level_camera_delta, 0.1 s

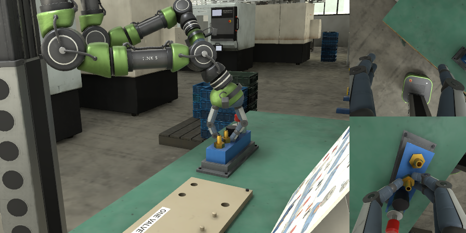R 135 318 944, 0 100 0, -100 0 10, 18, tips 0 -18 144, 12 16 145, -12 18 146. L 122 178 1344, 37 93 7, 9 4 -100, 126, tips 0 75 145, 12 -74 147, -12 -74 147. Base. Camera 397, -1 26 97, 100 3 0

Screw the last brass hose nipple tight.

R500500500500518500484t500516493i500489496m500486494 L500500500 B500500500
